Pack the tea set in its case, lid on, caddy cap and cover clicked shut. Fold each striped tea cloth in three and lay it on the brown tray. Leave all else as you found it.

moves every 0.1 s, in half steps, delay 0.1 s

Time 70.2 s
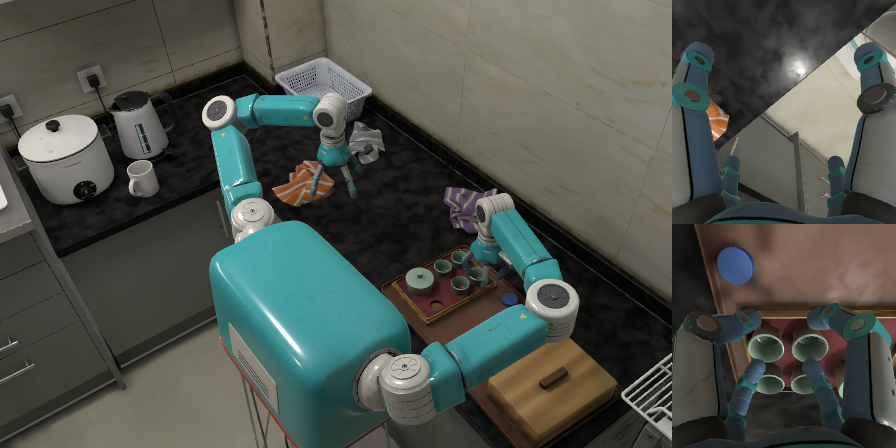C544 R574787499499600500404499528053t500467623i533500623m500533623r467500623e583735428 L483753558500600500557500418126t500573623i573500623m500427623r427500623e415714579

R557512485
R539522491
R520532494
R508536497
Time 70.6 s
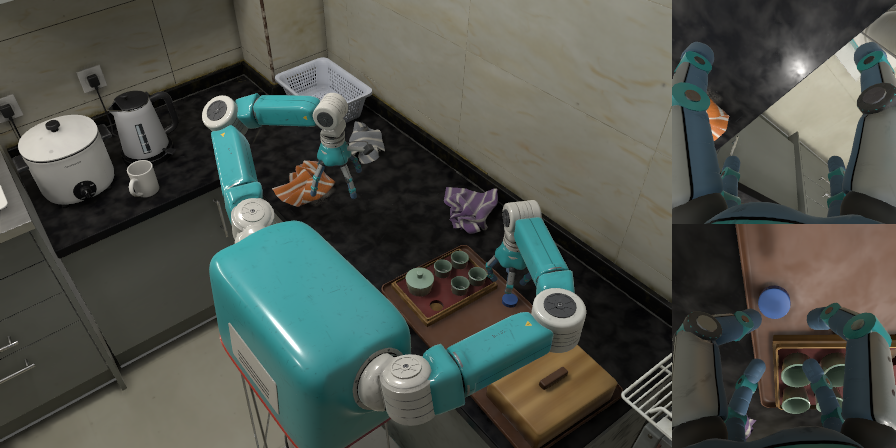C544 R587791496499600500404499528053t500467623i533500623m500533623r467500623e585737424 L483753558500600500557500418126t500573623i573500623m500427623r427500623e415714579

R500534500
R498530499e499510502
R498522499
R498512499
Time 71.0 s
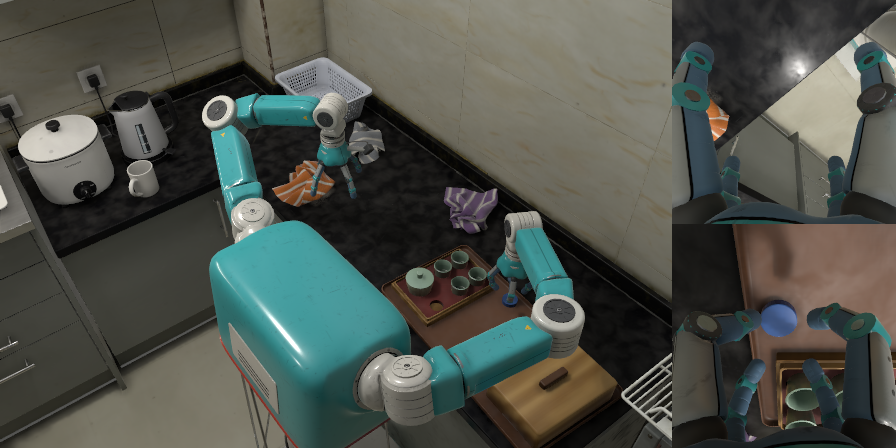C544 R588799496499600500404499528053t500467623i533500623m500533623r467500623e585741424 L483753558500600500557500418126t500573623i573500623m500427623r427500623e415714579

R498506499
hold
hold
R498504499
